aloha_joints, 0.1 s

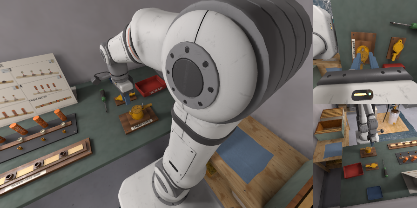R joints -6 -6 120 0 66 89, 407 33 161, -1 0 -100, 99 12 -1, 24. Torso joints 390. Camera -7 107 562, 59 -33 -73, -49 -87 0
[-0.104, -0.100, 2.096, -0.001, 1.151, 1.552, 0.22, 0.390]

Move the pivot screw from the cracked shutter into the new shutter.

[-0.091, -0.092, 2.168, 0.001, 1.071, 1.696, 0.22, 0.390]
